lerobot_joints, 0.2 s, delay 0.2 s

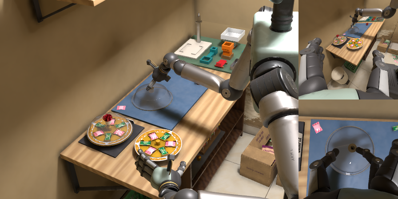R joints 17 -1 30 85 10 -63 62, 634 -489 122, 54 -24 -80, -28 -95 10, 43, tips 0 -34 145, 23 102 129, 0 27 146, -23 102 130. L joints -36 59 34 112 -58 44 105, 403 310 350, 34 -91 -22, -91 -26 -32, 126, tips 0 76 145, 23 -74 147, 0 -74 147, -23 -74 147. Torso joints 887. Camera 170 1180 1230, 23 -79 -57, -97 -22 -8
{"right_j1.pos": 17.3, "right_j2.pos": -0.7, "right_j3.pos": 29.7, "right_j4.pos": 85.5, "right_j5.pos": 10.4, "right_j6.pos": -63.2, "right_j7.pos": 62.2, "right_grip.pos": 34, "right_thumb_x.pos": 0.0, "right_thumb_y.pos": -33.6, "right_thumb_z.pos": 145.1, "right_index_x.pos": 23.0, "right_index_y.pos": 102.3, "right_index_z.pos": 129.1, "right_middle_x.pos": 0.0, "right_middle_y.pos": 27.5, "right_middle_z.pos": 146.4, "right_ring_x.pos": -23.0, "right_ring_y.pos": 102.2, "right_ring_z.pos": 129.6, "left_j1.pos": -35.6, "left_j2.pos": 58.8, "left_j3.pos": 33.7, "left_j4.pos": 112.4, "left_j5.pos": -57.8, "left_j6.pos": 44.4, "left_j7.pos": 104.6, "left_grip.pos": 100, "left_thumb_x.pos": 0.0, "left_thumb_y.pos": 75.7, "left_thumb_z.pos": 144.9, "left_index_x.pos": 23.0, "left_index_y.pos": -74.1, "left_index_z.pos": 146.5, "left_middle_x.pos": 0.0, "left_middle_y.pos": -74.1, "left_middle_z.pos": 146.5, "left_ring_x.pos": -23.0, "left_ring_y.pos": -74.1, "left_ring_z.pos": 146.5, "t1.pos": 887.4}

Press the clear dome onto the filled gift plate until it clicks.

{"right_j1.pos": 19.0, "right_j2.pos": -0.2, "right_j3.pos": 31.8, "right_j4.pos": 82.0, "right_j5.pos": 9.6, "right_j6.pos": -60.0, "right_j7.pos": 62.8, "right_grip.pos": 29, "right_thumb_x.pos": 0.0, "right_thumb_y.pos": -30.0, "right_thumb_z.pos": 144.1, "right_index_x.pos": 23.0, "right_index_y.pos": 98.6, "right_index_z.pos": 132.5, "right_middle_x.pos": 0.0, "right_middle_y.pos": 22.6, "right_middle_z.pos": 144.9, "right_ring_x.pos": -23.0, "right_ring_y.pos": 99.0, "right_ring_z.pos": 132.1, "left_j1.pos": -35.7, "left_j2.pos": 58.8, "left_j3.pos": 33.8, "left_j4.pos": 112.4, "left_j5.pos": -57.8, "left_j6.pos": 44.4, "left_j7.pos": 104.5, "left_grip.pos": 100, "left_thumb_x.pos": 0.0, "left_thumb_y.pos": 75.8, "left_thumb_z.pos": 144.9, "left_index_x.pos": 23.0, "left_index_y.pos": -74.1, "left_index_z.pos": 146.5, "left_middle_x.pos": 0.0, "left_middle_y.pos": -74.1, "left_middle_z.pos": 146.5, "left_ring_x.pos": -23.0, "left_ring_y.pos": -74.1, "left_ring_z.pos": 146.5, "t1.pos": 887.4}
